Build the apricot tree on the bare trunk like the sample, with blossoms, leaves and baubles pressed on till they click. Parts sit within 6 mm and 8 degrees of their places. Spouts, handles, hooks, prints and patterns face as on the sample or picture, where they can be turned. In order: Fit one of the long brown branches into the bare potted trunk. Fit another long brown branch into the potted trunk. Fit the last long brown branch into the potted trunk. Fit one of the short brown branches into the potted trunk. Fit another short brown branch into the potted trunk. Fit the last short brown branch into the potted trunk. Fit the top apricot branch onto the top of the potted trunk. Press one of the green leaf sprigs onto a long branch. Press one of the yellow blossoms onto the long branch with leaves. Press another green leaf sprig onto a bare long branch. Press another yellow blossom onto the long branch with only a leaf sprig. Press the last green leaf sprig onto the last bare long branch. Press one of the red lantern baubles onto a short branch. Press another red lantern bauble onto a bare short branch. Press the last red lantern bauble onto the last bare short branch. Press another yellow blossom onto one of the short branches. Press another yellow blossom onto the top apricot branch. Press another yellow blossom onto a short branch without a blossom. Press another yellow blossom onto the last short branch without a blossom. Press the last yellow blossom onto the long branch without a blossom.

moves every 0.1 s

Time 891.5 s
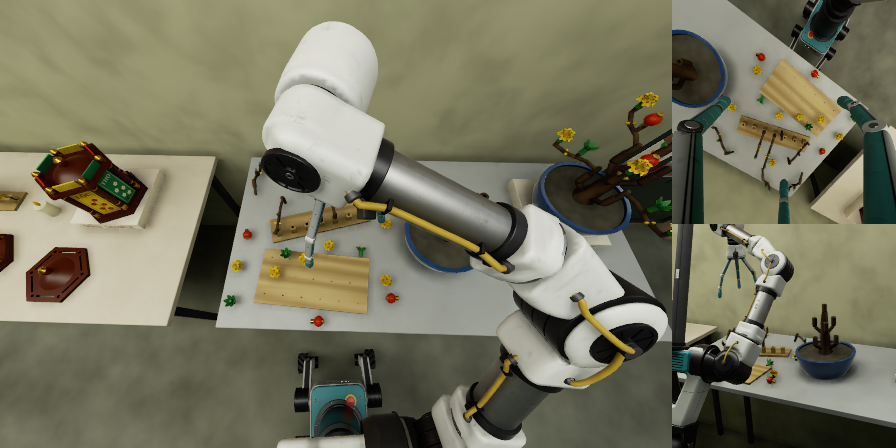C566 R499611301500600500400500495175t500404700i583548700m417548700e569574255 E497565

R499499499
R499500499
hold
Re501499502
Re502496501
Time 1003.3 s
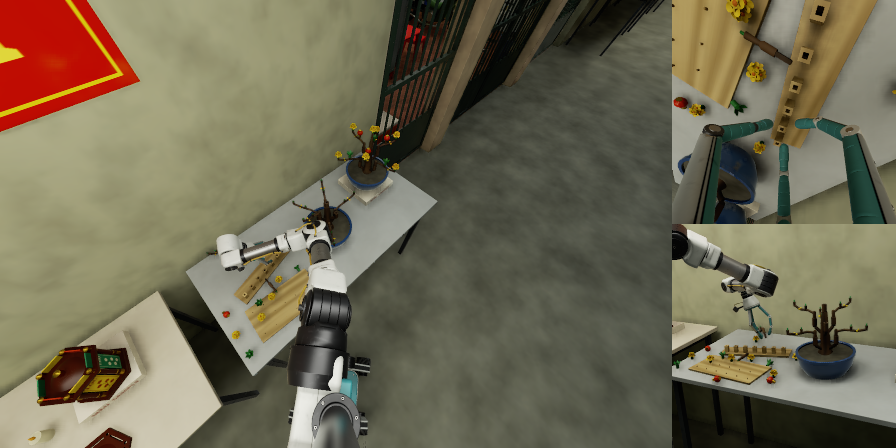C558 R411787380530592523430505572039t500474700i523513699m477513699e480705362 E417558

R466496555498492492500
R470496551498493493500
R476497542499494495500
R482497532500495497500
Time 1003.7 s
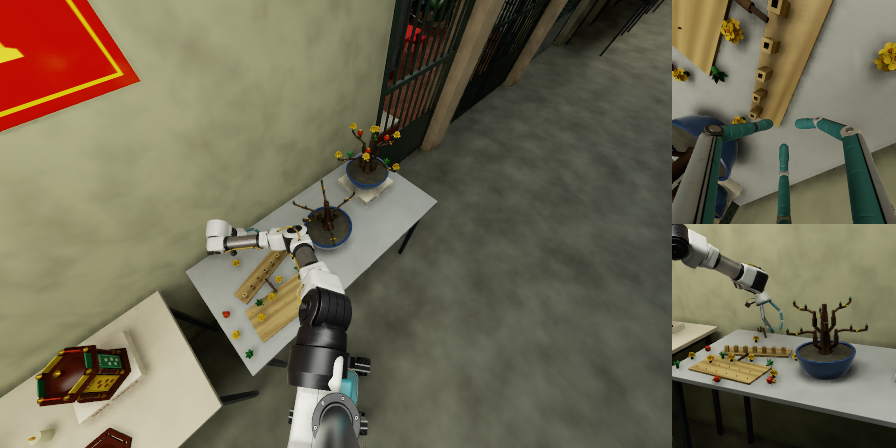C558 R401786398537590523426514565039t500474700i523513699m477513699e462705356 E417558

R489497521
hold
hold
hold
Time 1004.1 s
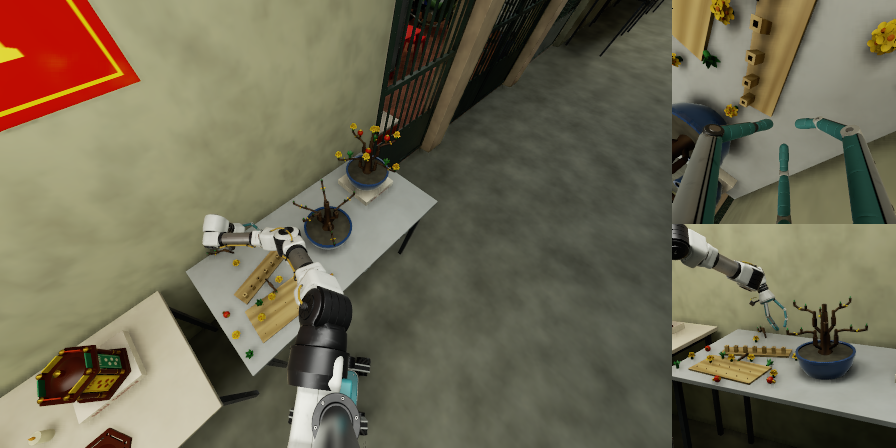C558 R398786404538590524424515563039t500474700i523513699m477513699e457704355 E417558

hold
hold
hold
R503498499
hold
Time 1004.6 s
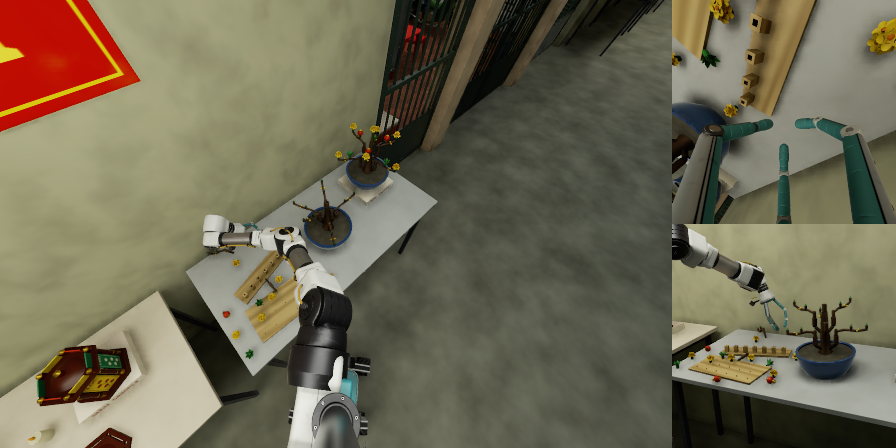C558 R398786404537590524424515563039t500474700i523513699m477513699e457704355 E417558

hold
hold
hold
R503498495499497499500
R505497492497493498500
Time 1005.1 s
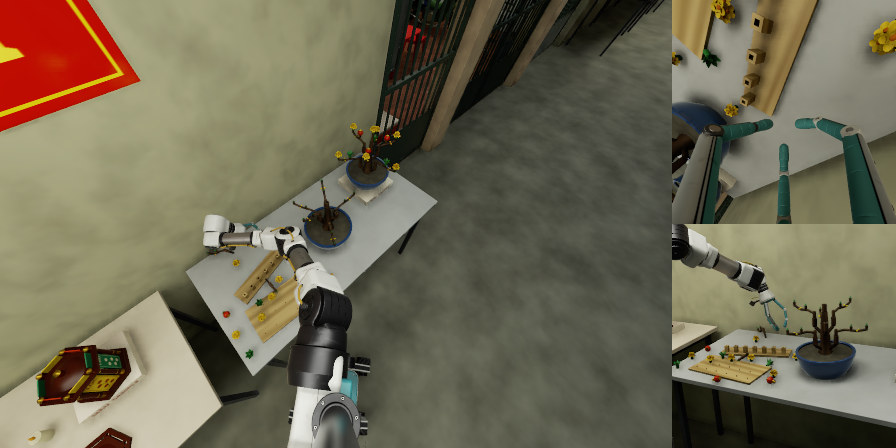C558 R399786404537590524424515563039t500474700i523513699m477513699e457704355 E417558

R507497488494487496500
R509496485492481495500
R509495482490475493500
R510495481488471492500
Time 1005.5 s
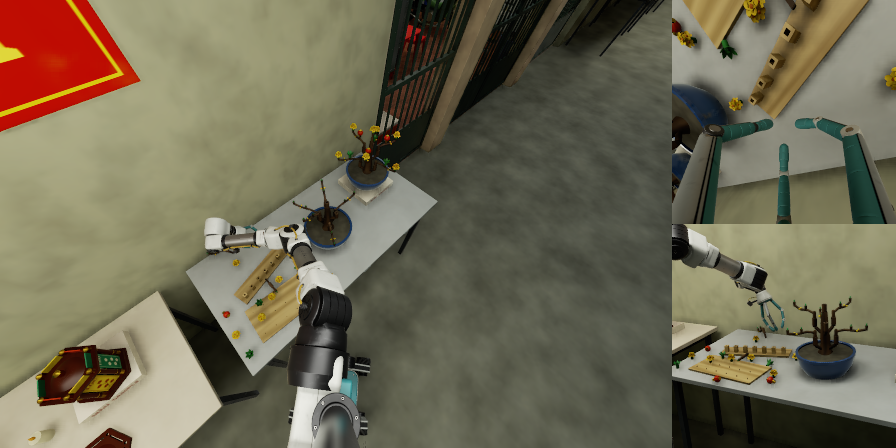C558 R401785399538589525413525541039t500474700i523513699m477513699e462703357 E417558

R510495480486468491500
R511495481485466491500
R511496481485466490500
R510495481485466490500e509489509
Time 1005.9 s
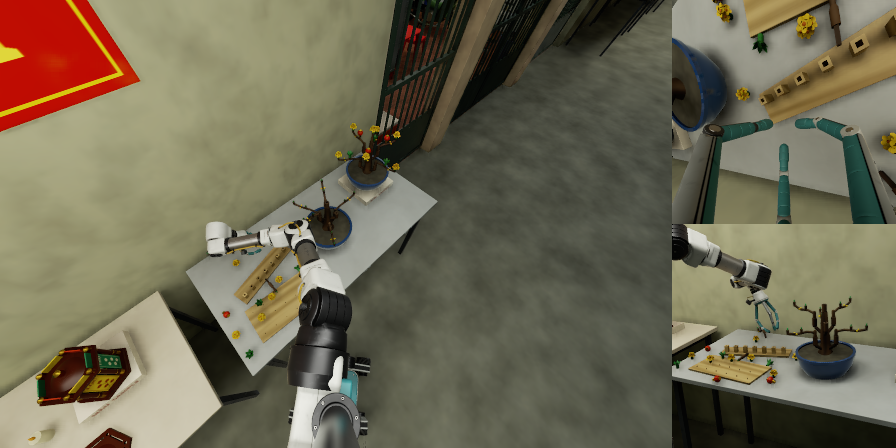C558 R404784393538589524408539500039t500474700i523513699m477513699e466701360 E417558

R509495481485466490500
R509495482485466491500
R510495481485466491500
R511495481486467491500
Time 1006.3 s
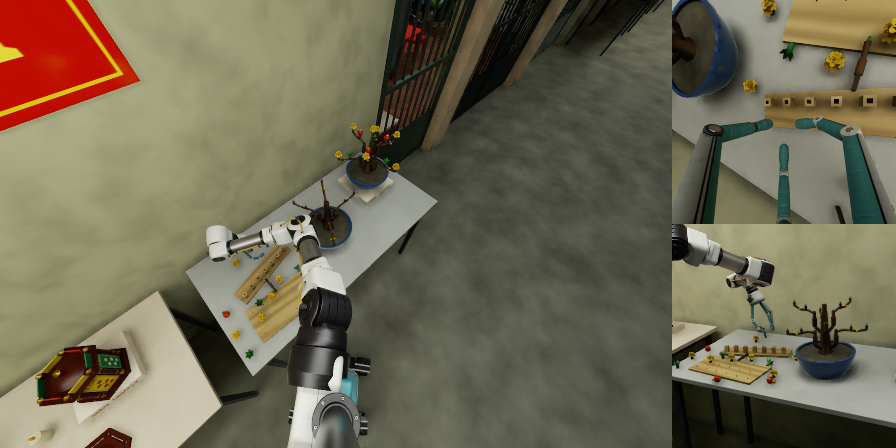C558 R407783387538589524421545458039t500474700i523513699m477513699e470697363 E417558

R511495480487469491500
R510495482488473493500
R508496484491479494500
R507497487493485496500
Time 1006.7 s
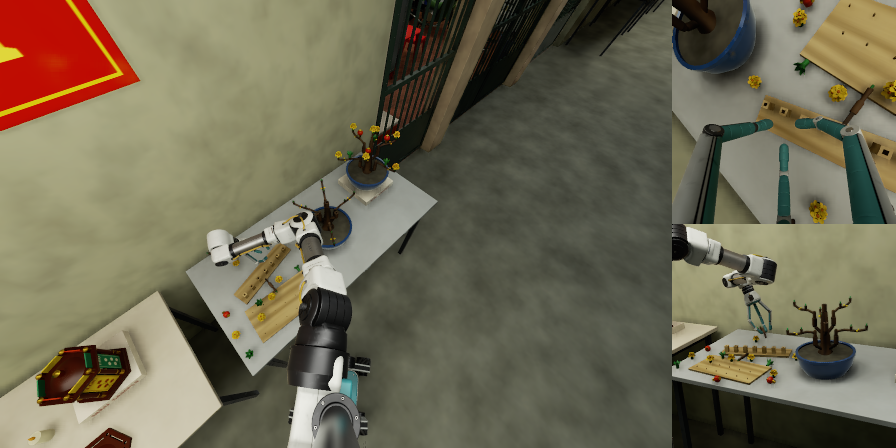C558 R410782381538589524442543431039t500474700i523513699m477513699e472695365 E417558

R505498491496491497500
hold
hold
hold
hold
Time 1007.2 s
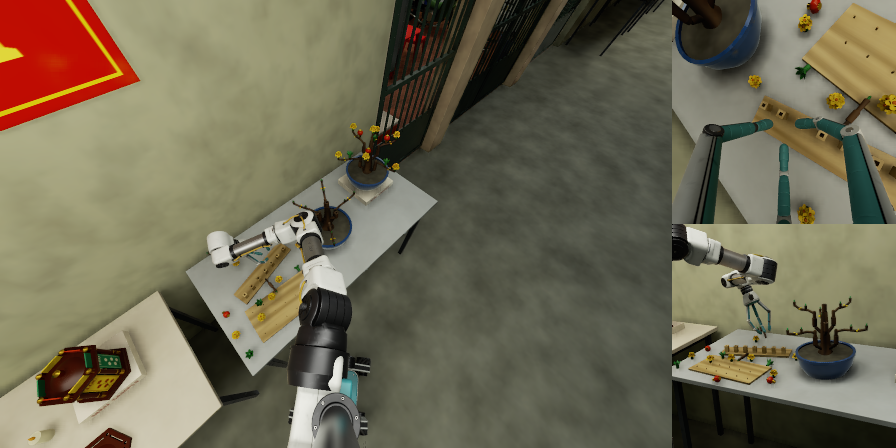C558 R411782380538589524447542426039t500474700i523513699m477513699e473695366 E417558

B500498504
B498490516
B497479533
B496469549
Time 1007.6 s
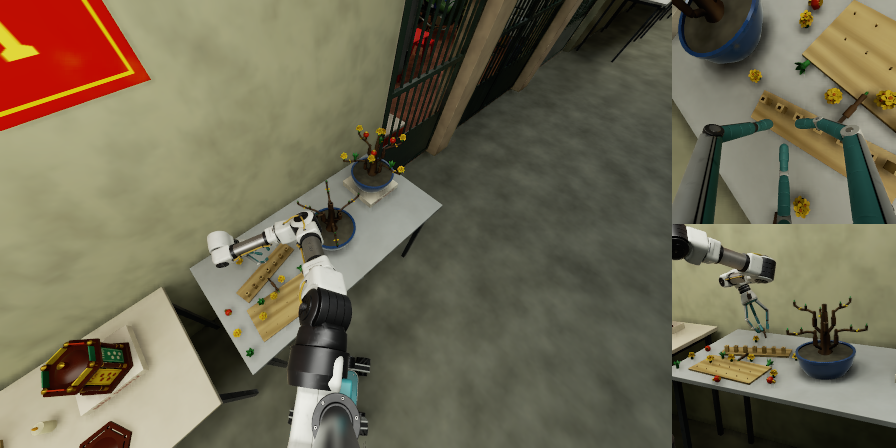C558 R411781382538589524447543427039t500474700i523513699m477513699e473695370 E417558

B495461561
B494457568
B495457568
B495461563
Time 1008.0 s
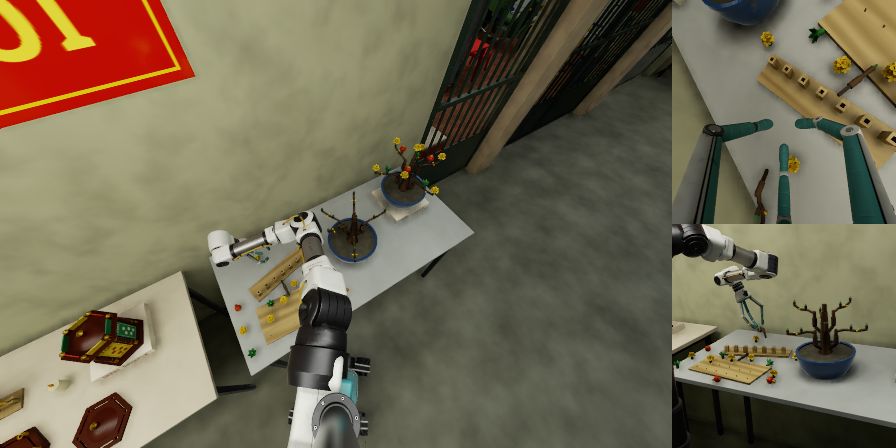C558 R411782382538589524447542426039t500474700i523513699m477513699e472695367 E417558

B496468554
B497477540
B499488522
hold
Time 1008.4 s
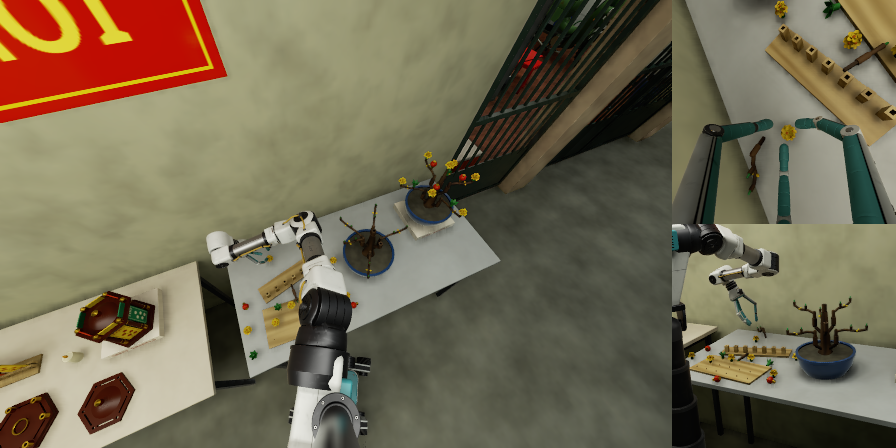C559 R411782377538589524447542426039t500474700i523513699m477513699e473695362 E417558

hold
hold
hold
R501500502
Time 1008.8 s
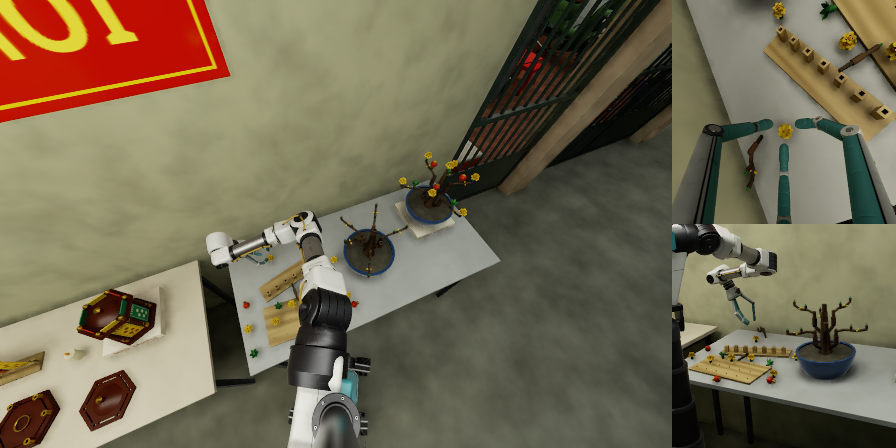C558 R411781379538589524447543427039t500474700i523513699m477513699e473695366 E417558

hold
hold
hold
hold
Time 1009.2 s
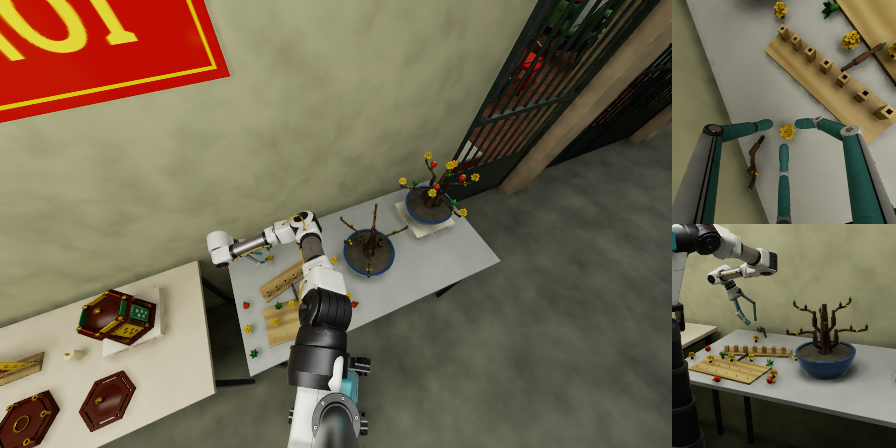C558 R411782380538589524447542427039t500474700i523513699m477513699e473695366 E417558

hold
R498500504499498500500
R495503510499496499500
R490507517497493498500
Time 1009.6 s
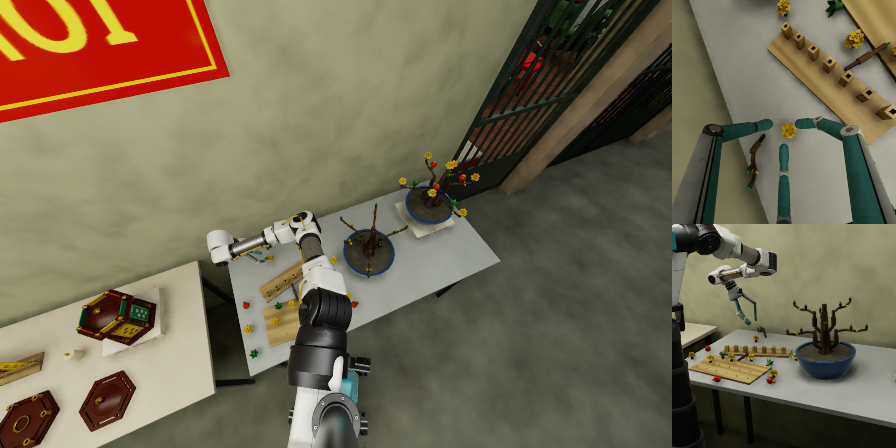C558 R410782382538589524449542425039t500474700i523513699m477513699e472695366 E417558

R487509522496489497500
R484511527494485497500
R482512530493482496500
R481512532492481496500
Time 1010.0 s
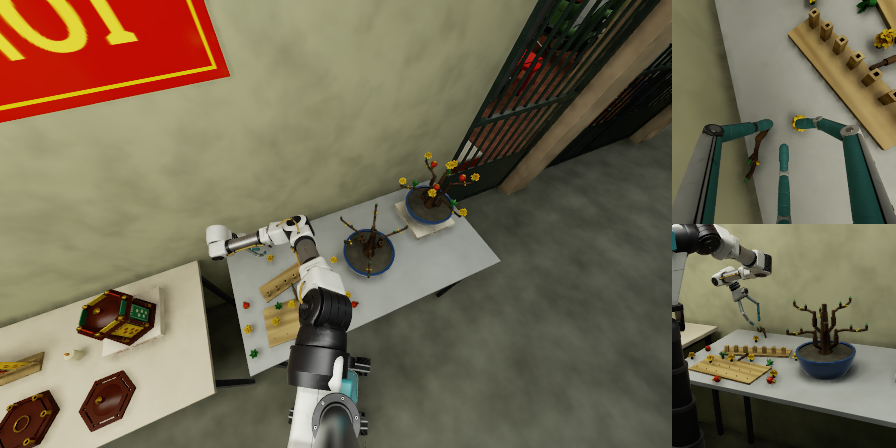C558 R404787391538589523465538414039t500474700i523513699m477513699e466697363 E417558

R481513532492480495500
R482513531493481496500
R483511529494483496500
R486509524496487497500
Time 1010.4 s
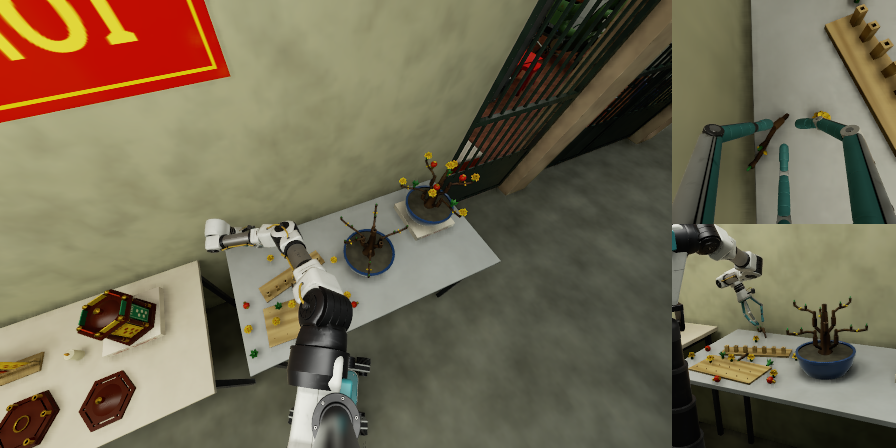C558 R398791401538589523483531407039t500474700i523513699m477513699e455699357 E417558

R489506519497490498500
R494503511
R498500505
hold
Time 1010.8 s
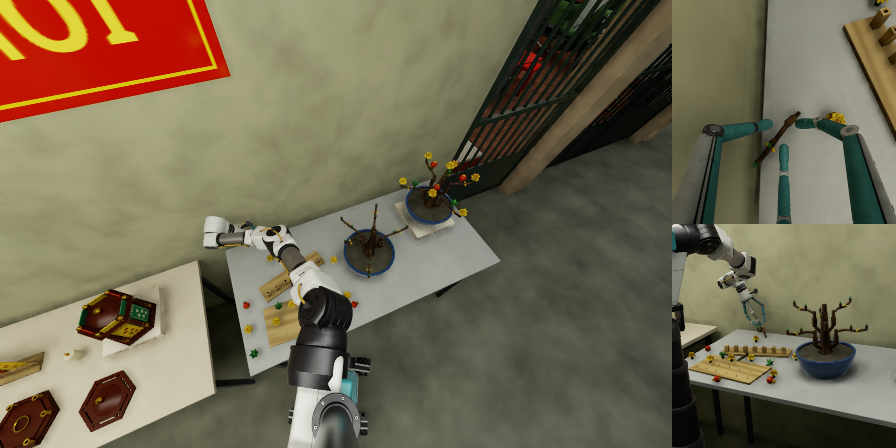C558 R395793406538589524492529405039t500474700i523513699m477513699e449699353 E417558

hold
hold
hold
R506503499
R510509499501500501500
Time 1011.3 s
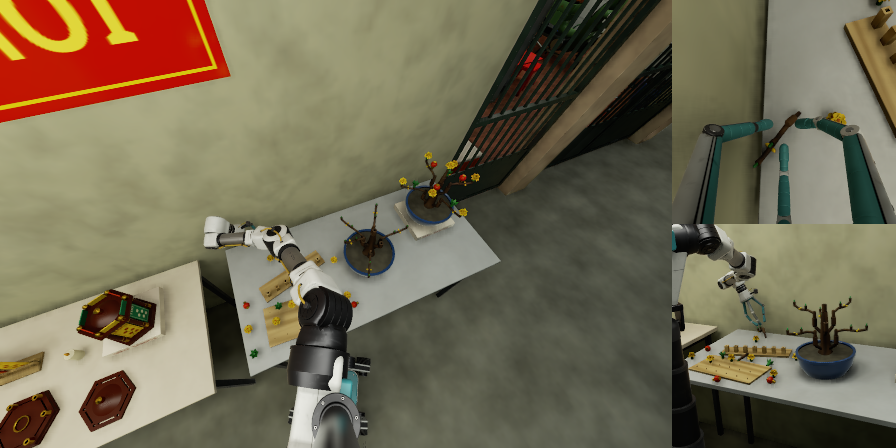C558 R396794407538589524492529405039t500474700i523513699m477513699e449699353 E417558

R514515498
R515517498t500502500i498499500m502499500
R514516498t500505499i495497499m505497499
R512514498t500503500i498499500m502499500
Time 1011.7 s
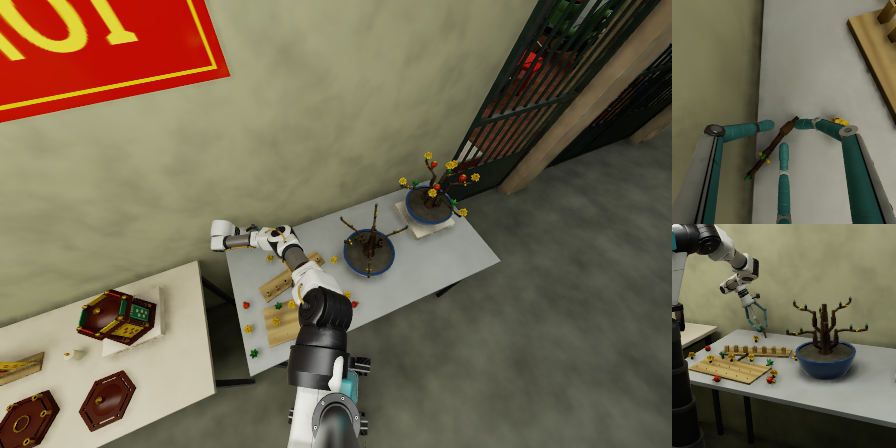C558 R400800407537589525492530405033t500477699i520511699m480511699e453701354 E417558

R509510498t500502500i499499500m501499500
R507506498t500506498i493496498m507496498
Rt500501500i499499500m501499500
Rt500504499i495498499m504498499
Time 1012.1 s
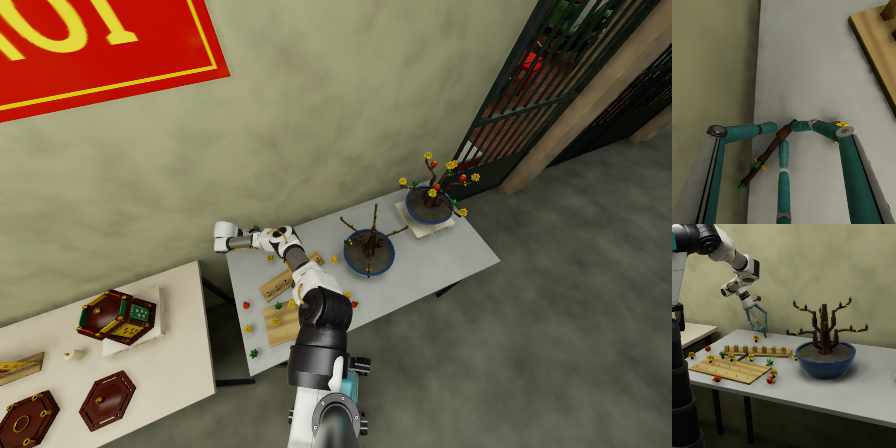C558 R402803406537590525492530405024t500481699i516509698m484509698e454703354 E417558

Rt500498501i502502501m498501501
Rt500504501i497499501m502499501
Rt500503501m502499501
Rt500504500m503498500
Rt500506500i496497500m504498500
Ri496497500m504498500
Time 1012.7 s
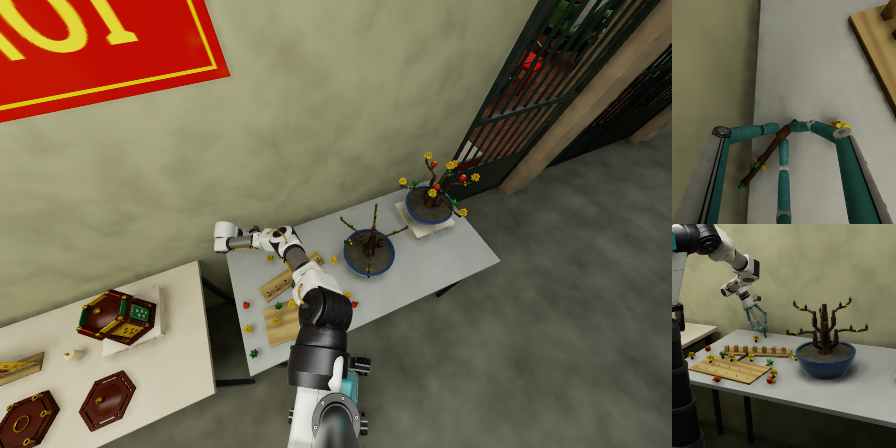C558 R401803406537590525492530405018t500486699i513508700m486508699e454703354 E417558

Rt500505500i496497500m504498500
Rt500501500i499499500m501500500
Rt500507497i492495497m507496497
Rt500512495i485491493m514491494
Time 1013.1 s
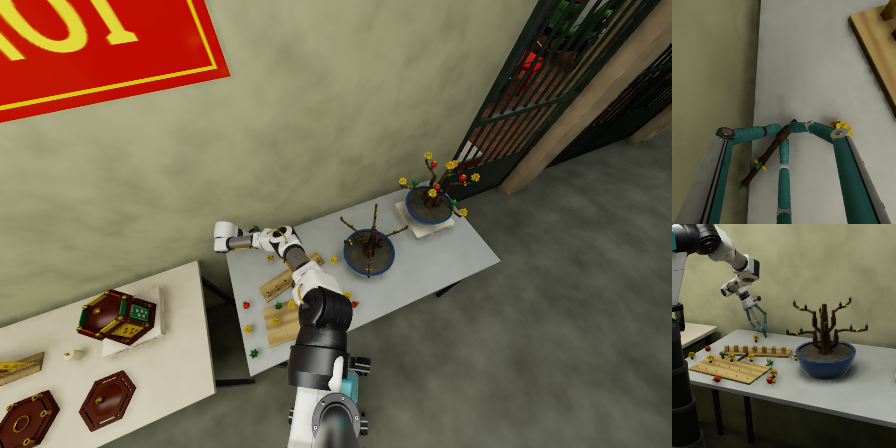C558 R401803406537590525492530405012t500489699i511506700m488507699e454703354 E417558

Rt500516494i480489491m519488492
Rt500510497i487492495m513492495
Rt500509497i487493495
hold
hold
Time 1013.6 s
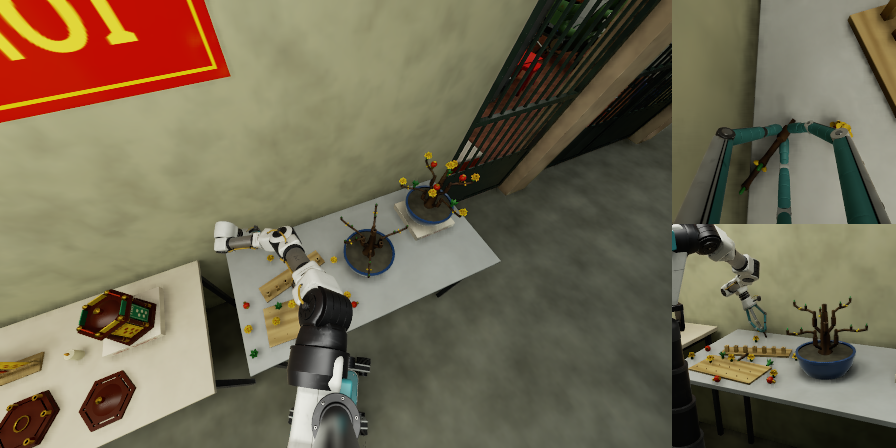C558 R401803406537590525492530405011t500490699i510506699m489507699e454703354 E417558

R501491498
R502482497
R508471492501505501500
R515464484502510503500
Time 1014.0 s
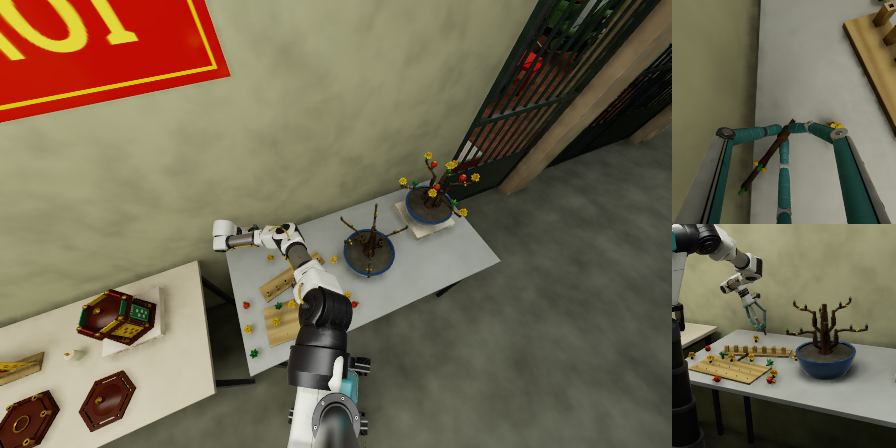C558 R403797405537590524489530405011t500490699i510506699m489507699e457701356 E417558

R525455475504520506500
R532449467506528508500i486493494m514491494e550470532
R536446463507534509500t500511496i484492494m516490493
R536446463507538509500t500513495i482491492m518489492
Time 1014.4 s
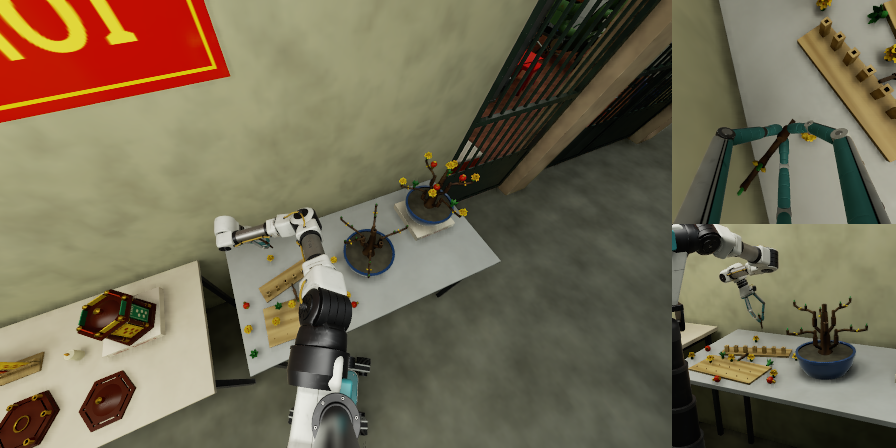C558 R410783396535591521463534413010t500490699i510506699m489507699e473691367 E417558

R535449465506539508500i482490492m519489492
R534450469506541508500
R534451474506541507500i482490492
R534450479506542506500
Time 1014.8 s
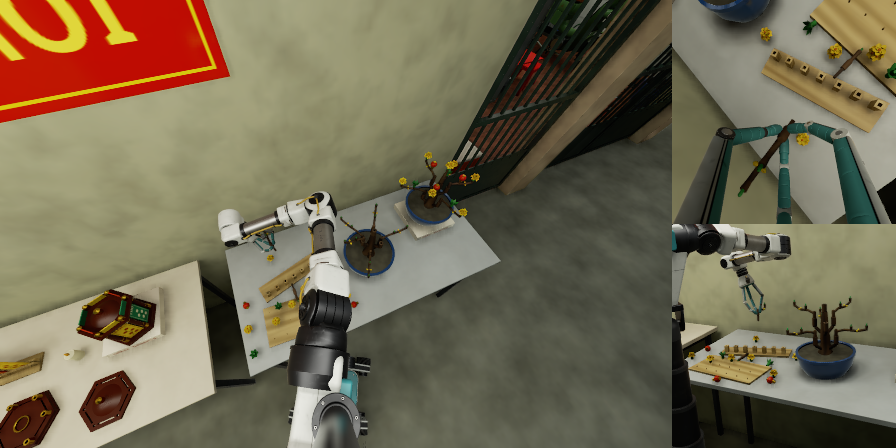C558 R423765384533594512422534447010t500491698i510506699m489507699e487677374 E417558

R534450486505542505500
R533451492505542505500
R533451499505542504500
R534450505505541503500
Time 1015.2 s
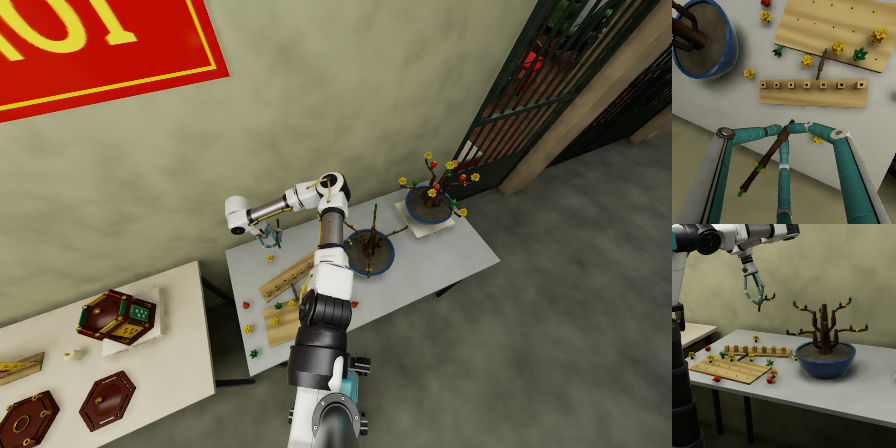C558 R434749382531595503405531492010t500491698i510506699m489507699e498655376 E417558

R534450512505541502500
R533450518505541501500
R533451523504541500500t500508497i487494495m513492494e525457489
R533451528504541499500t500508498
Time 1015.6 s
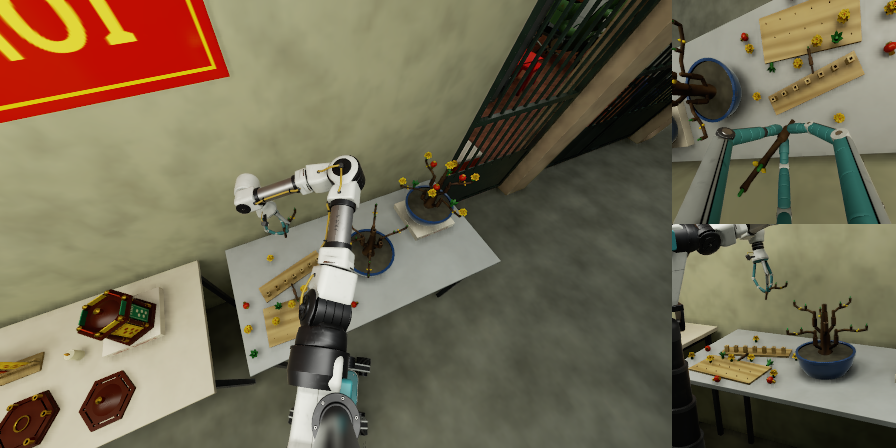C558 R444733388529596494412529538010t500490699i510506699m489507699e508635373 E417558

R535450533504541498500
R537449536504540497500
R535453535503535497500
R532461531503529497500
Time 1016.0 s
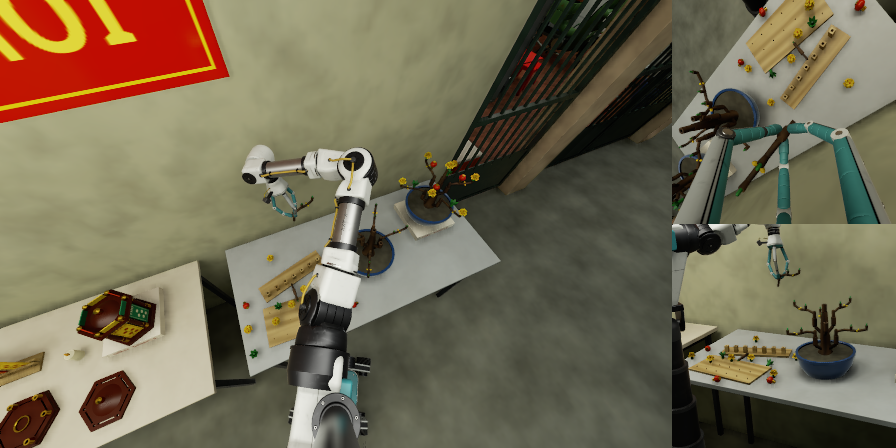C558 R456717399526595485438529573010t500490699i510506699m489506699e515624369 E417558

R524477523502521497500
R518491516502514498500
R510500508
R505501503501503499500
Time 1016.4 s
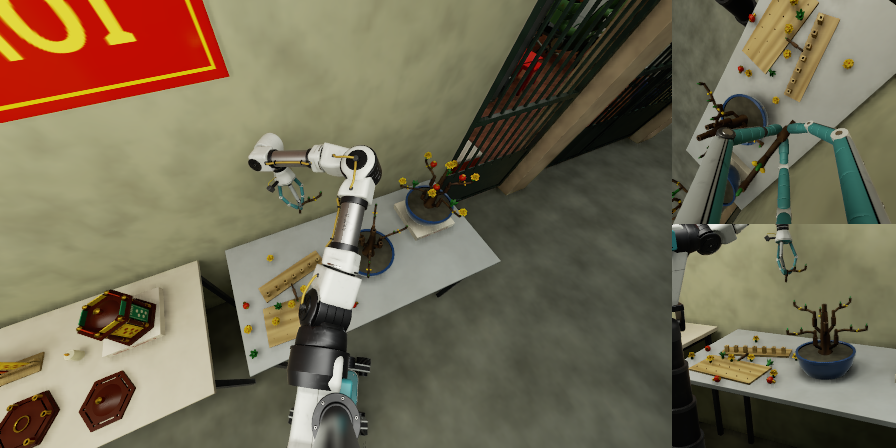C559 R461714405525595482452528583010t500490699i510506699m489506699e517621367 E417558

hold
hold
hold
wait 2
R500499499i488493495m514493495
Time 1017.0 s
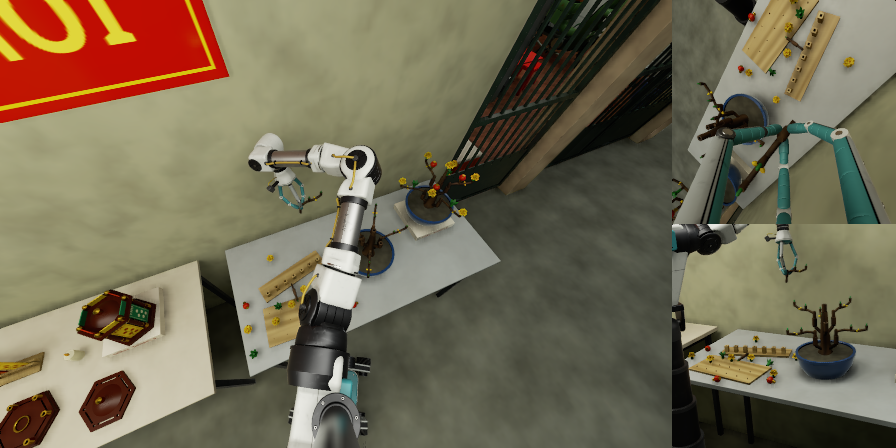C559 R461714405526595482452529583010t500490699i510506699m489506699e517621367 E417558

R499499499
hold
hold
hold
B500500499
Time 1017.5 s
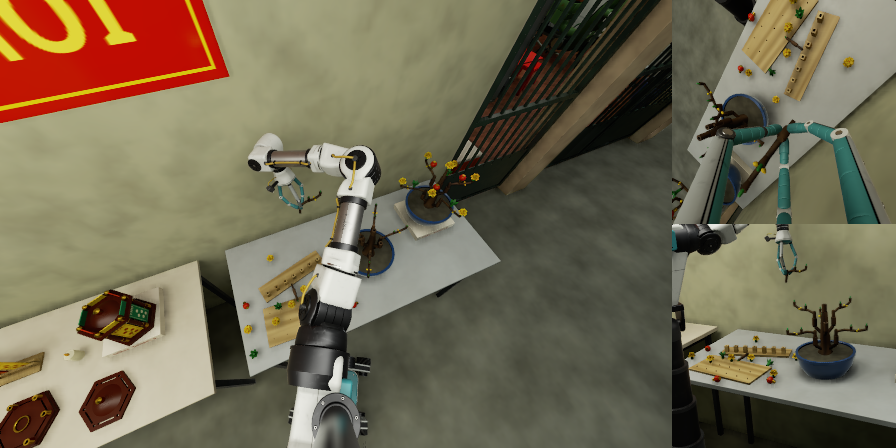C559 R461714405526595482452529583010t500490699i510506699m489507699e517621367 E417558

B498502491
B494507476
B490512459
B487517445
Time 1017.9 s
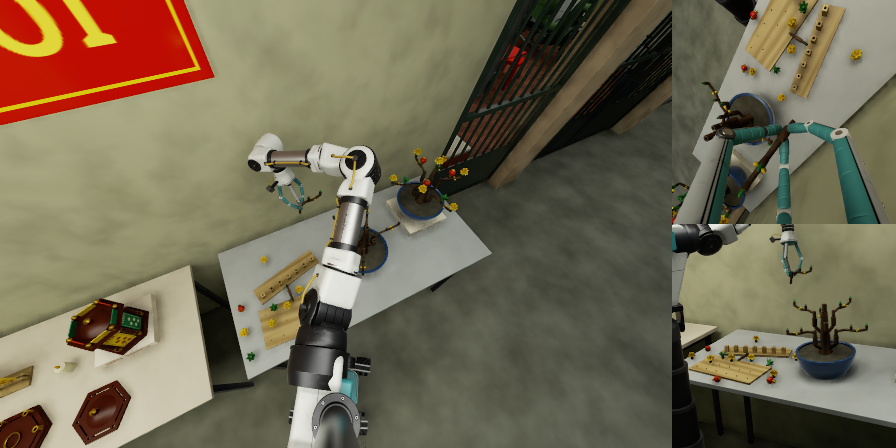C559 R462715403527595482452529583010t500490699i510506699m489507699e518621364 E417558

B485520435
B483521431
B484520432
B485518439
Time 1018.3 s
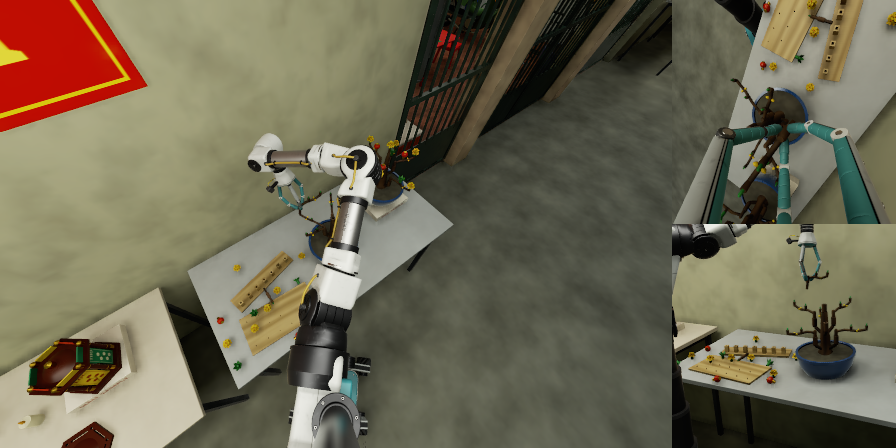C559 R461714404526595483452528583010t500490699i510506699m489507699e517620366 E417558

Ri487494495 B488515450
B492510466
B496504483
hold
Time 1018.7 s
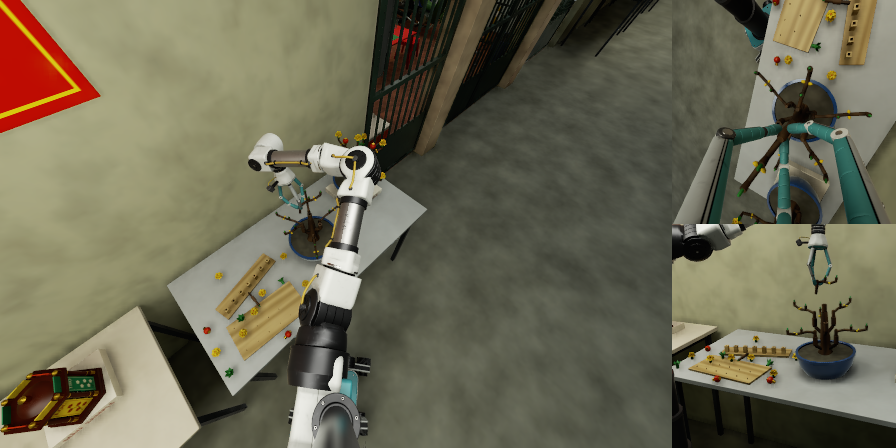C558 R460714406526595483452528583010t500490699i510506699m489507699e516621368 E417558

hold
hold
hold
hold
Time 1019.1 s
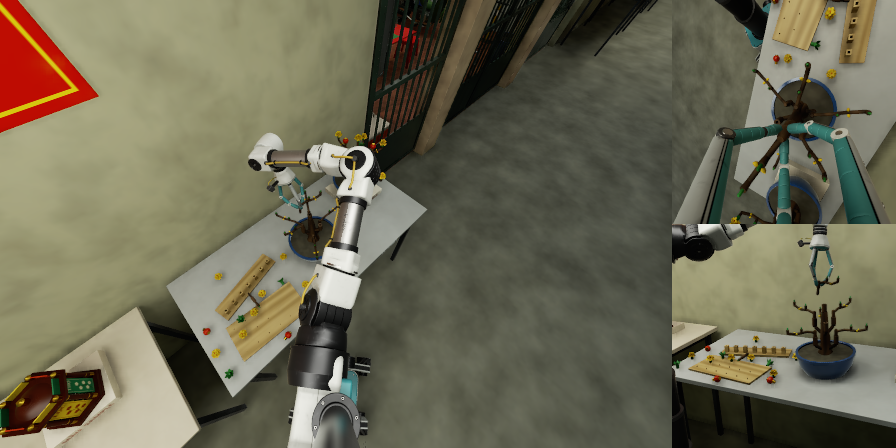C559 R461714405526595482452529583010t500490699i510506699m489507699e517621367 E417558

hold
hold
hold
hold
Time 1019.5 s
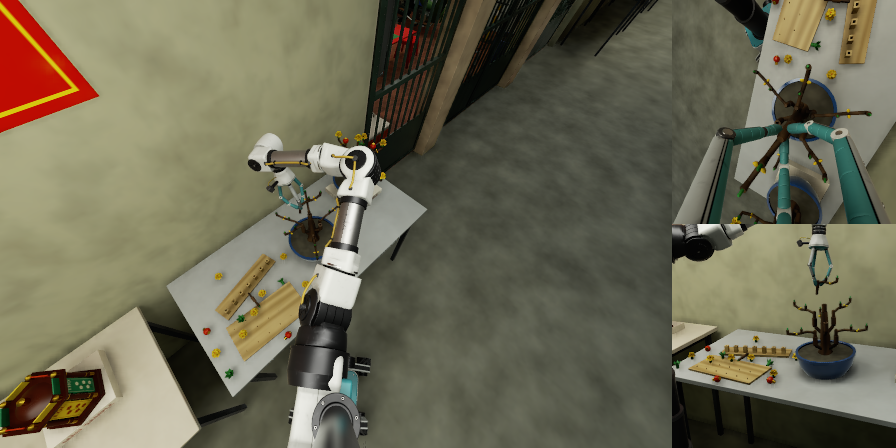C559 R461714405526595482452529583010t500490699i510506699m489507699e517621367 E417558

R507500498500503500500
R514501498501507499500
R523503499501513498500
R529504499502518497500
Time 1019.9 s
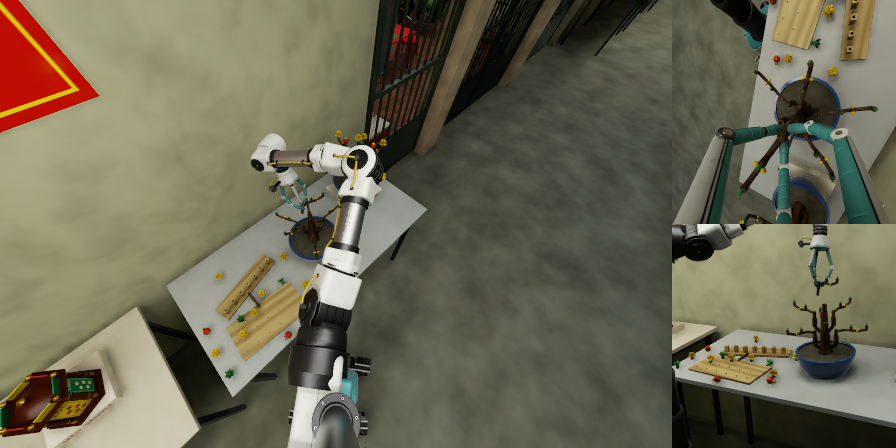C559 R464715405526595481458528586010t500490699i510506699m489507699e519619366 E417558

R534507499502524496500
R537510499502529495500
R534517499502533494500
R528525500502534493500
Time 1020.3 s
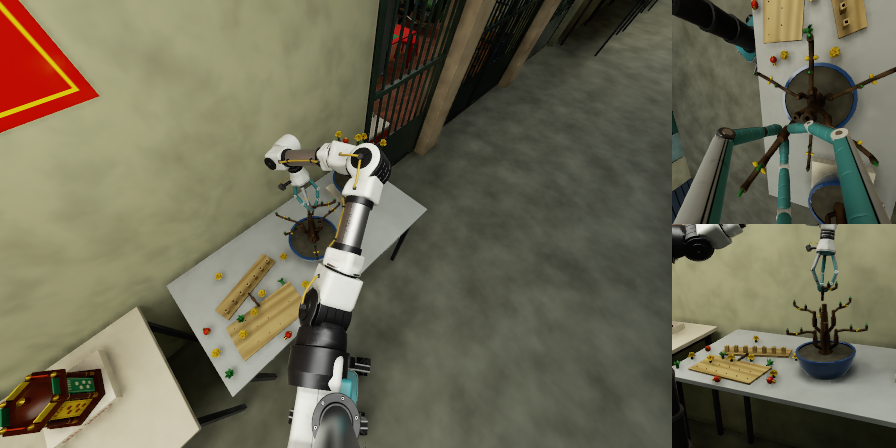C559 R475718405524594475488528595010t500490699i510506699m489507699e522615363 E417558

R518530500502531493500
R510532500502527493500
R505529499502520494500
R502524499501515496500
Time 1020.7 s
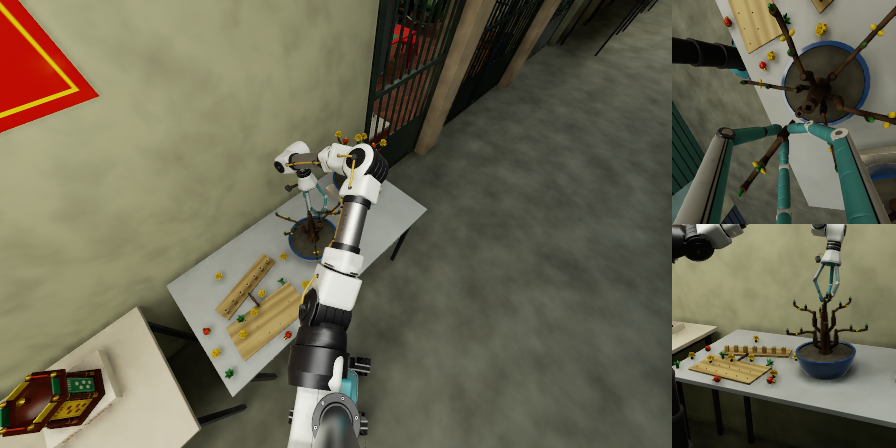C559 R480729404522593469522526594010t500490699i510506699m489507699e519618365 E417558

R501514499
R501506498500504499500
hold
hold
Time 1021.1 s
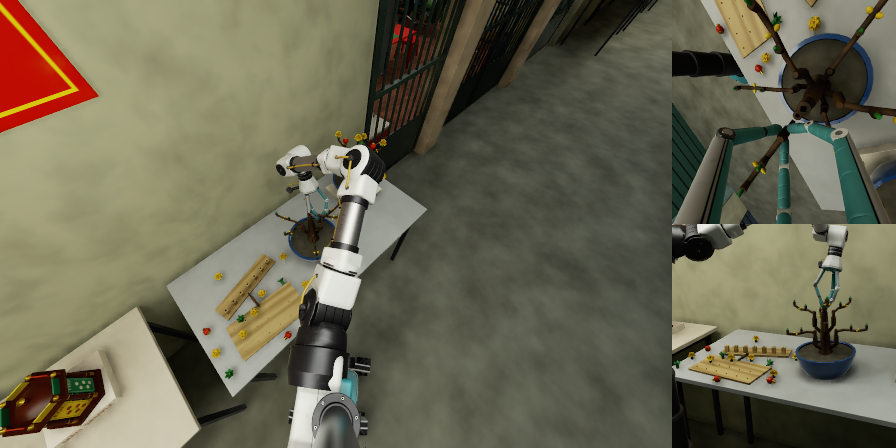C559 R480733404522592468530525592010t500490699i510506699m489507699e518619366 E417558

R500498498501500500500
hold
hold
hold
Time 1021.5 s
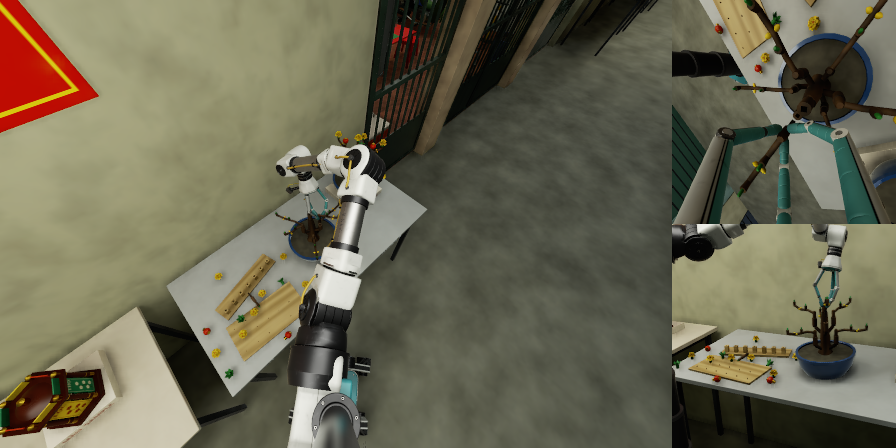C559 R480733404522592468530525592010t500490699i510506699m489507699e518619366 E417558

R500504500499500501500
R500509501499500502500
R500513500499500503500
R500513500
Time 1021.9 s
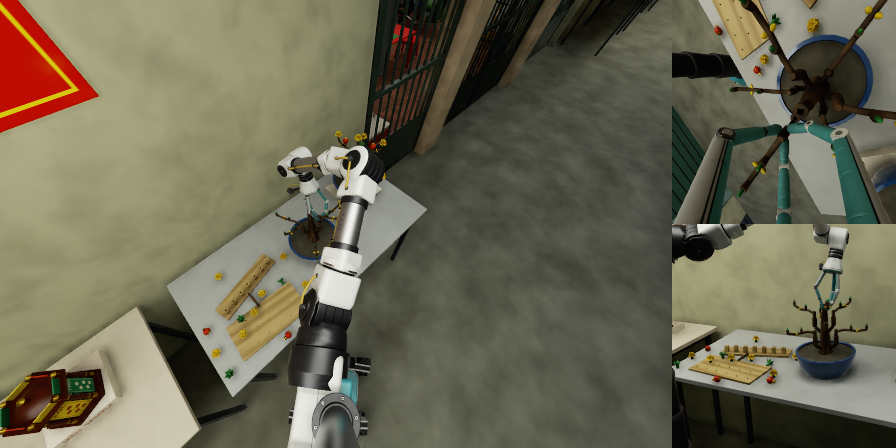C559 R480736405520592467530526592010t500490699i510506699m489507699e518621366 E417558

R500511499i487495495m514492494
R500509499
R501507498
R501507498
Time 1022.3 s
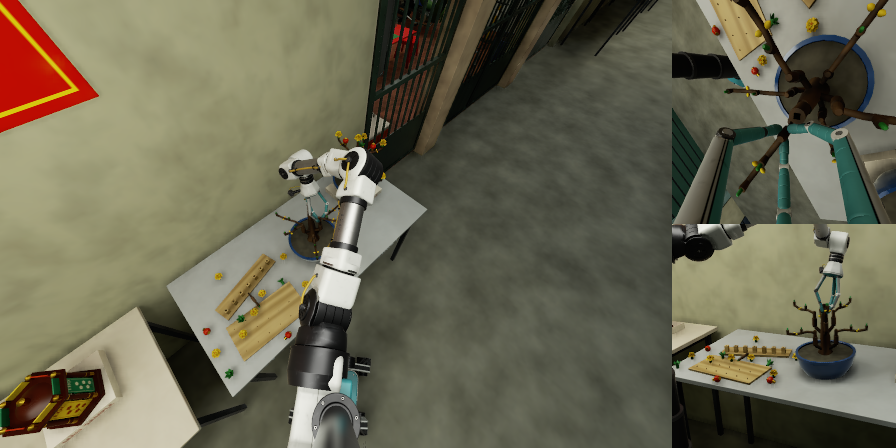C559 R480740405519593467529527592010t500490699i510507699m489507699e517622367 E417558

R501506498
R500506498
R500504499
Rt499510497i485493495m517492494
